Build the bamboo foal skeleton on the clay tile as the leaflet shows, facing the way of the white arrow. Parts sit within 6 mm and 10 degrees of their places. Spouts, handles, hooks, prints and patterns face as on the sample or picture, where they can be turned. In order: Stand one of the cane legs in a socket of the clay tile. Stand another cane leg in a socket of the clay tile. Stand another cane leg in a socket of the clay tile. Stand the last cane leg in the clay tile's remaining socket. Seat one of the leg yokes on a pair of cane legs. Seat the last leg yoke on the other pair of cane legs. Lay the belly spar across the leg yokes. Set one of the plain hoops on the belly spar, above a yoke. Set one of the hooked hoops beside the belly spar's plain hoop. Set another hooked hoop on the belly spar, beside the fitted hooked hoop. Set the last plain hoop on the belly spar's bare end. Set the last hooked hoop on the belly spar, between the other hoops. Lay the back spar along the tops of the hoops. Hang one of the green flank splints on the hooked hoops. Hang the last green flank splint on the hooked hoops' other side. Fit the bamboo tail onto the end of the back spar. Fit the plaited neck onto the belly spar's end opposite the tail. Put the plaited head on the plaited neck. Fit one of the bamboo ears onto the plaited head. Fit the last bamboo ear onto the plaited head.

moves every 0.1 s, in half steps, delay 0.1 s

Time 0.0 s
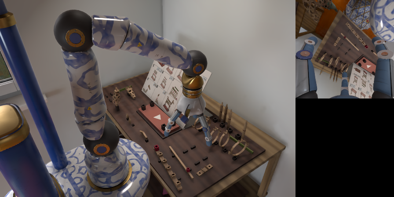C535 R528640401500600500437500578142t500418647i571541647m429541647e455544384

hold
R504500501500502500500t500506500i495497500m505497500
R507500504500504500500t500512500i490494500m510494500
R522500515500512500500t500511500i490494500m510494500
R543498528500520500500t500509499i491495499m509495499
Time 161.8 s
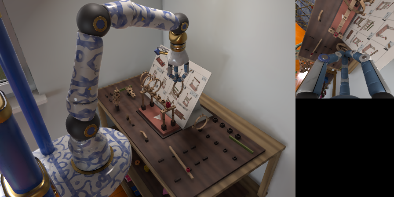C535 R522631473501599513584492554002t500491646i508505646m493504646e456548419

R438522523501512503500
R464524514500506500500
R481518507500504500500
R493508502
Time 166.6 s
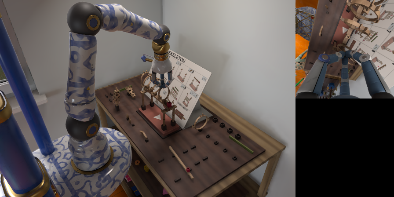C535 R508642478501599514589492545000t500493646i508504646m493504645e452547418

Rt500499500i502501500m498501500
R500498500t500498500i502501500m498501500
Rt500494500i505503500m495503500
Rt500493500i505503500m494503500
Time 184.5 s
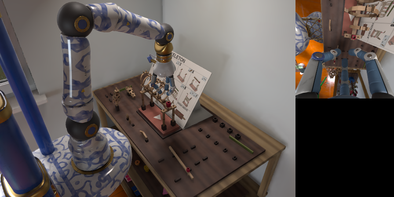C535 R511639457500600505599499513023t500480647i517510646m483510647e448545411

R530572417497530501500
R530574417497530501500
R528572419497530501500
R528570419496530499500
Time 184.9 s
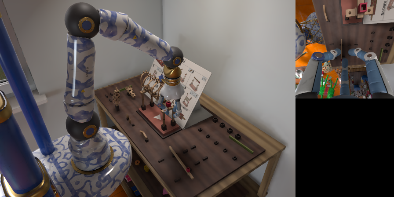C535 R517655440500600504600500491023t500480647i517510646m483510647e454546412

R530572417496530499500
R530572417497530501500
R530572417497530501500
R530572419496530499500
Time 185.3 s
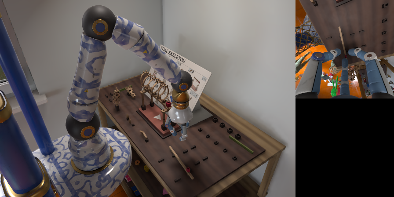C535 R523670422500600502595501469023t500480647i517510646m483510647e465549414

R525566426496532499500
R522556436496534499500
R516538457498526499500
R509518480498516499500
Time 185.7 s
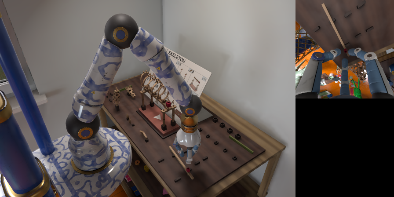C535 R528684407499600500585501448023t500480647i517510646m483510647e479556414

R502506494
hold
R500500500
hold
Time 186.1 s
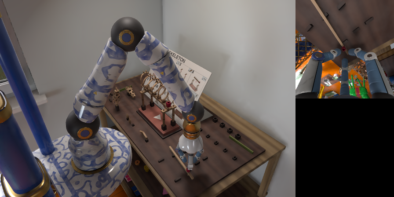C535 R529686404500600500581500442023t500480647i517510646m483510647e482558414

hold
R498510499
R498524499
R498538499
R500544500501500498500t500503500i498499500m503498500
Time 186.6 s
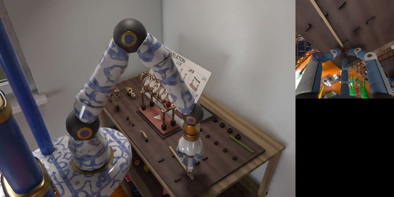C535 R529690404499600500581500442023t500480647i517510646m483510647e483559414

R498536499t500505500i496498500m505497500
R501522498t500505500
R500508500t500505500i496498500m505497499
Rt500505500i496498500m505497499
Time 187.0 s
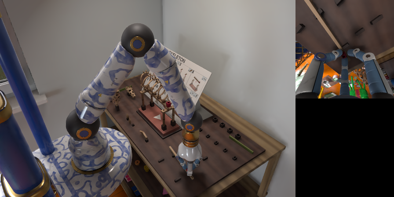C535 R529696404500600500581500442015t500485647i514508646m487508647e488562414

Rt500501500i496497500m501499500
Ri496497500
Rt500499499i496497500
Ri496498500
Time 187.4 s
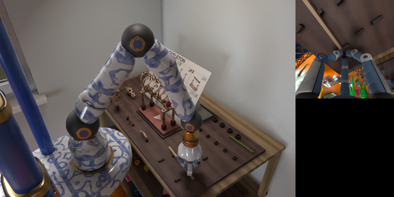C535 R529696404500600500581500442010t500486647i509505647m488507647e489562414

Ri496497500
Rt500503499i498499498m504497498
Rt500506498i496498497m507496496
hold
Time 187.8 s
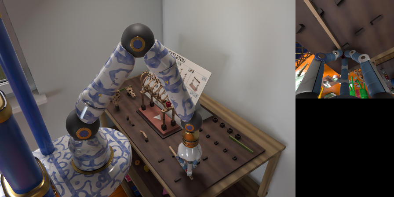C535 R529696404500600500581500442007t500486646i507504646m489507647e489562414

Rm506496497
hold
hold
Rm505495497
hold
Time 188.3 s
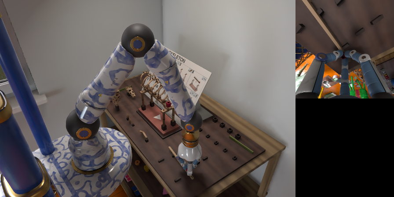C535 R529696404500600500581500442006t500487646i506504646m489507647e489562414

hold
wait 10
R500494500
R500486500
R500466500
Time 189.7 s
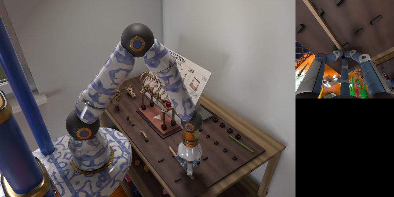C535 R529696404500600500581500442006t500487646i506504646m489507647e488562414

R499444502
R499422504500494500500
R497410503500486500500
R493402508500476500500t500506497i497498498m506493496
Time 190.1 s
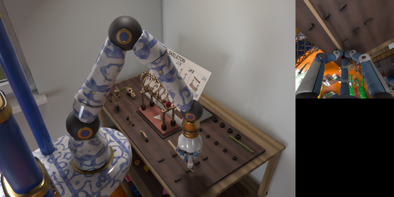C535 R529685404501600500582499443006t500487646i506504646m489507647e480557414

R489400515500466500500i496497498m507493496
R484400524499462502500
R480400529499460502500
R475400538500460500500
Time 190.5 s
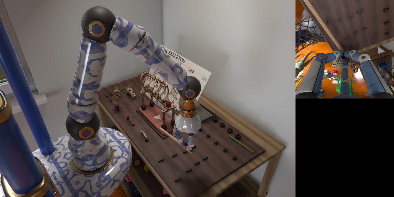C535 R526662408501600500594499466006t500487646i506503646m489506647e464548410

R474400544500460500500
R473400546500460500500
R473402546499460502500
R472408548499460502500
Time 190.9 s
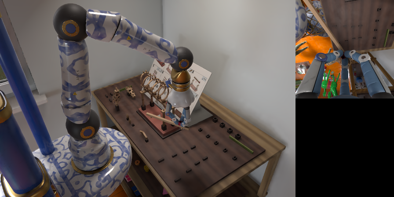C535 R521641417502600500600498494006t500487646i506503646m490506647e448544404

R474420548500460500500
R476440549500458500500
R476464549500460500500
R477484552499460502500
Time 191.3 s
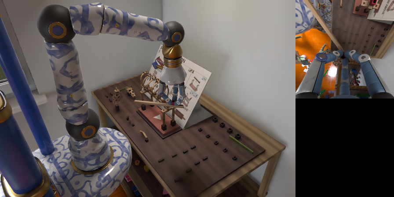C535 R516626427502600500597498523006t500487646i506503646m490506647e439544401

R478496550500462500500i498499498m506493496
R479500548500462500500t500505498i499500499m505494497
R477500547500462500500
R479500548500460500500
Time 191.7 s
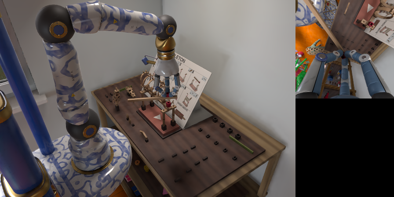C535 R511624437503600500587498549006t500487646i507504646m489506647e438544401

R481500548500460500500
R481500548500460500500
R481500548500462500500
R481500548500462500500
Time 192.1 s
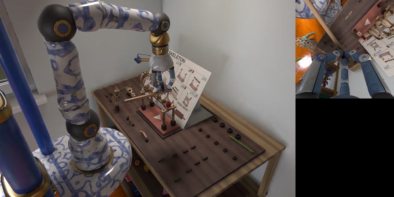C535 R507625448503600500569498572006t500487646i507504646m489506647e439544402

R481500548500462500500
R482500549501462498500
R482498549501460498500
R482498551500460500500
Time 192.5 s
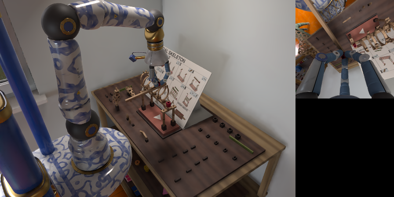C535 R503625458503600501546498589006t500487646i507504646m489506647e440544404

R484500552500460500500
R486500552500462500500
R484500550500462500500
R486500550499460497500
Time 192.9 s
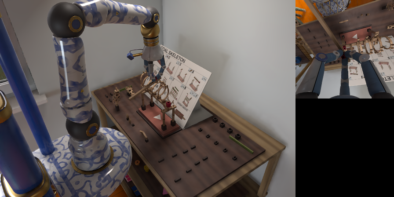C535 R499625469503600501519498598006t500487646i507504646m489506647e443544408

R486500550499460497500
R486498550500462500500
R486498552500462500500
R488500551501462498500
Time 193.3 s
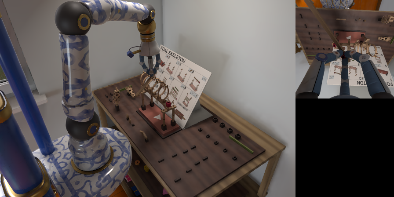C535 R496625480503600501490499599006t500487646i507504646m489506647e446545414

R488500551501462498500
R488500551500462500500
R490500551500462500500
R489500553498460499500
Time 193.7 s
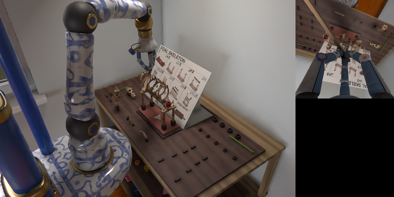C535 R493625491504600502463500593006t500487646i507504646m489506647e449546420

R489498553499460497500
R492500552501460498500
R493500550500462500500
R494500544500462500500
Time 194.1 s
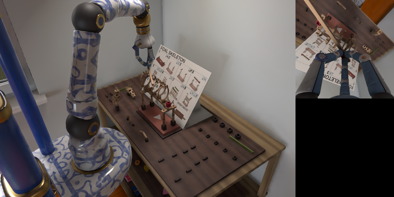C535 R491625502504600502437501578006t500487646i507504646m489506647e452549427

R494502538499462497500
R495510528499462497500
R496520520500464500500
R498524512500474500500
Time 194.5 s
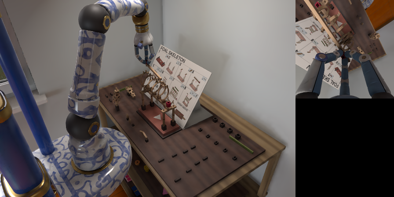C535 R490626509504600502418503558006t500487646i507504646m489506647e455552433

R501518504501484498500
R499510502
R500504500500498500500
hold
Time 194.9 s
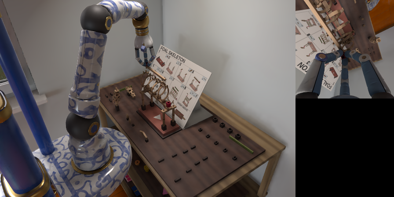C535 R490630510505600502413503549006t500487646i507504646m489506647e456552434

hold
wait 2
R498502499500498500500
R498506499498498499500
R496508499496498499500
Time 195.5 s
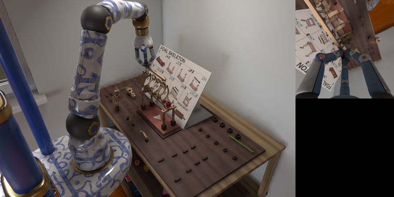C535 R490630510504600502412503548006t500487646i507504646m489506647e456553434

R496510499
R494510498498498499500
R497510497498498499500
R498510499
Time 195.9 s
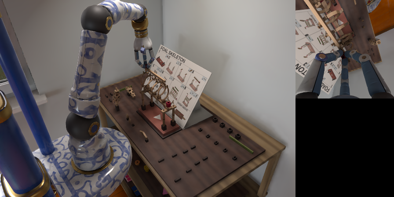C535 R489632510505600500412504547006t500487646i507504646m489506647e456553435

R500512500
R500512500
R501512498
R500510500
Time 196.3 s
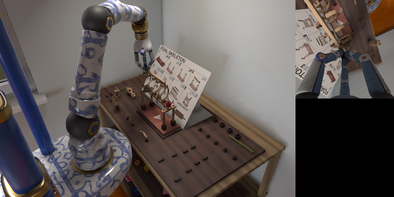C535 R489635510505600499412505546006t500487646i507504646m489506647e457553436

R500510500
R500510500
R501508498
R500504500
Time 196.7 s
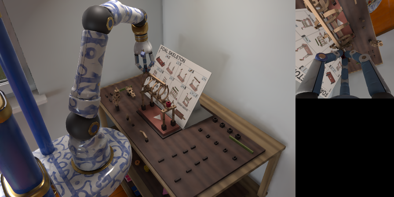C535 R489637510505600499412505546006t500487646i507504646m489506647e457553436

R500502500
hold
hold
hold
Rt500503499i499499500m503497499
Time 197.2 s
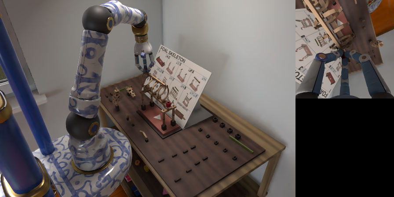C535 R489638510505600500412505546006t500487646i507504646m489506647e457554436

R500498500t500499500i499500500m501500500
R500496500i501501500m499500500
Rt500498500i502501500m498501500
Rt500498500i503501500
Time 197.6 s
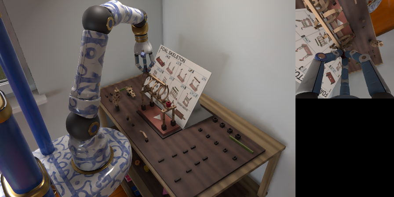C535 R489637510505600500412505546009t500485647i507504646m488507647e457553436

Rt500497500i503502500m497501500
Rt500497500i505503500m497502500
Rt500499499i505503500m497501499
Ri505503501
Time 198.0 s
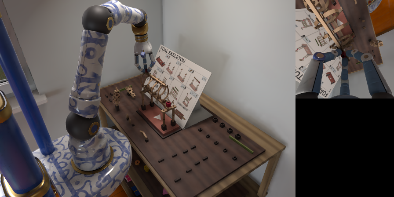C535 R489637510505600500412505546016t500482647i511506646m486509647e457553436

R500494500
R501488498
R501472496500508500500t500500501
R507458492500518500500
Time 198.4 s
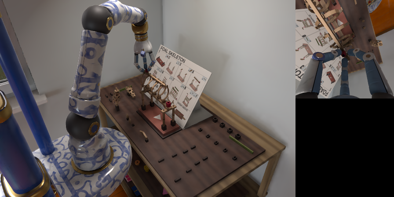C535 R489636510505600500412505547019t500482646i515509647m484509646e457553436

R519462487502528501500
R532476479502534501500t500499500
R548490469503538499500
R559496458501538498500
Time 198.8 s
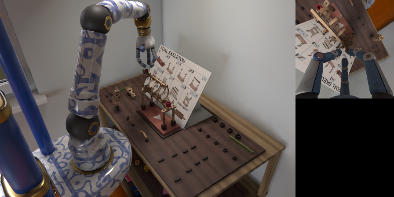C535 R494629507505600500424504565020t500482647i515509647m484509646e456552434

R570498451501538498500
R578500447502538501500
R580500446502538501500
R582500446501538498500
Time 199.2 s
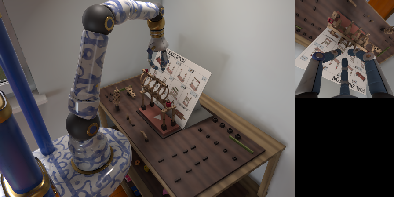C535 R509629496505600500445503583020t500481647i515509647m484509646e459552430

R583500444501538498500
R581500444503536499500
R583500444503538499500
R583502444501538498500
